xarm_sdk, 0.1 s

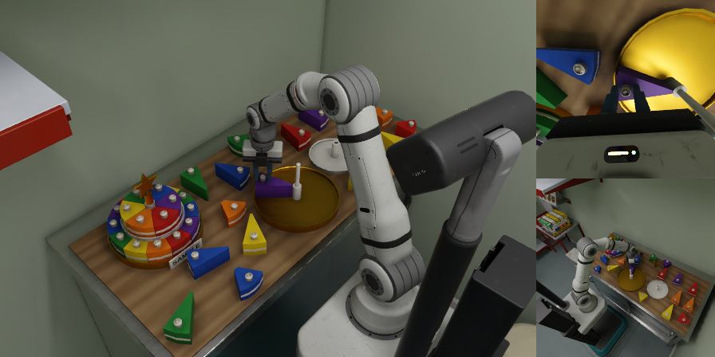R 550 -97 985, 0 0 -100, -77 -64 0, 26. Base. Camera -180 646 1941, 51 -53 -68, -72 -69 0
arm.set_servo_cartesian([550.4, -96.9, 985.0, -180.0, -0.3, -50.4])
arm.set_gripper_position(199)
base.move(0.0, 0.0, 0.0)

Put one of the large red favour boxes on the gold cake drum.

arm.set_servo_cartesian([549.8, -97.5, 995.8, -180.0, -0.3, -50.4])
